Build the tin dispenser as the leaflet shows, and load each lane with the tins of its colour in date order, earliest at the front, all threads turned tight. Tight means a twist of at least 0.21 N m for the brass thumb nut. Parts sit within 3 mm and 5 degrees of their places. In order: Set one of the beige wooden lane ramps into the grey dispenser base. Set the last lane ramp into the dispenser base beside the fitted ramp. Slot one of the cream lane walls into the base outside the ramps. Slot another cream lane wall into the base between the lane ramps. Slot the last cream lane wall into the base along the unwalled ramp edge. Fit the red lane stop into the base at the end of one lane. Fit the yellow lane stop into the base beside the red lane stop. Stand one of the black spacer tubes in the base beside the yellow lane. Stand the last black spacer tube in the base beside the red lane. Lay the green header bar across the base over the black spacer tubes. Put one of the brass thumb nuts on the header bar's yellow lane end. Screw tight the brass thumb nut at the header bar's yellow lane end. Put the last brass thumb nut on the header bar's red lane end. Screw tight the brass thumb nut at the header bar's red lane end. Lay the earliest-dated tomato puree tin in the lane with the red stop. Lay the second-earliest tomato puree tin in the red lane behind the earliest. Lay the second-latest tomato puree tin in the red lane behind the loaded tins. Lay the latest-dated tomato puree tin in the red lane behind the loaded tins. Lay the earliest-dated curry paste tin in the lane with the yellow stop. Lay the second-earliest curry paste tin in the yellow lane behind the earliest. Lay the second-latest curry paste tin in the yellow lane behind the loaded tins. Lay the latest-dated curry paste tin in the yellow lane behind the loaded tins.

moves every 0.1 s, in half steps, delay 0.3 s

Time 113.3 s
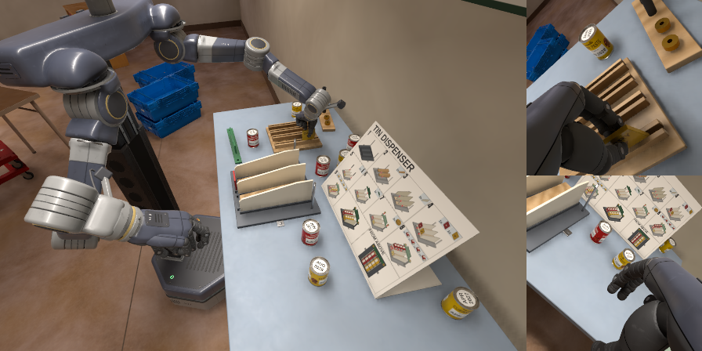C544 R451619320499600500593501537059t515510624i524583625m507583625r490540566l479539559e384623335 L539660483500600500518500402002t515463624i523446625m506447626r490460560l479461554e487582501

L498490502i499506498r500499498l500499498
L497496504
hold
hold
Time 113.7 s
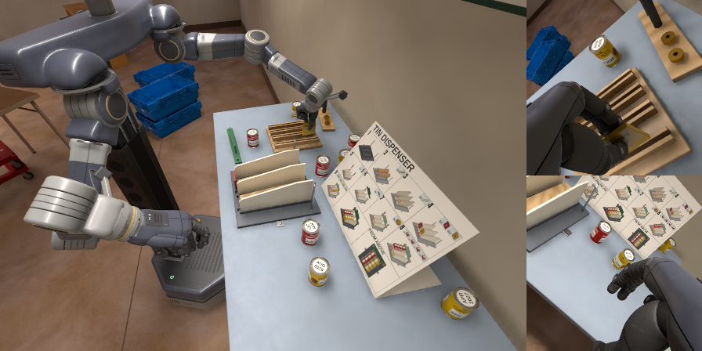C544 R451619320499600500593501537059t515510624i524583625m507583625r490540566l479539559e384623335 L539653482500600500518500402002t515463624i523446625m506447626r490459558l479460553e487579503

Lr499499499l500499500
hold
B498502505
B491509519
B482516537
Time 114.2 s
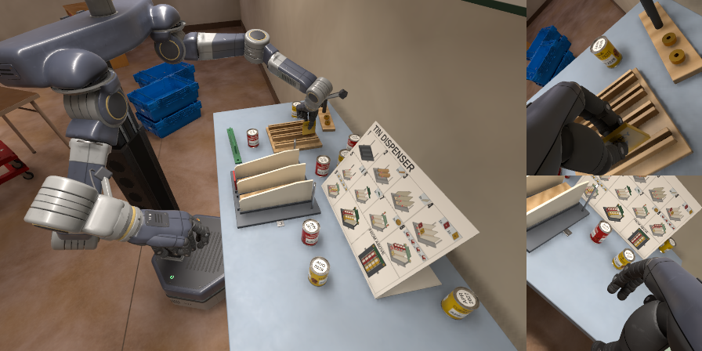C544 R451619320499600500593501537059t515510624i524583625m507583625r490540566l479539559e384623335 L539653483500600500518500402002t515463624i523446625m506447626r490458556l478458551e487579503

B476521548
B475522548
B480518539
B489509522
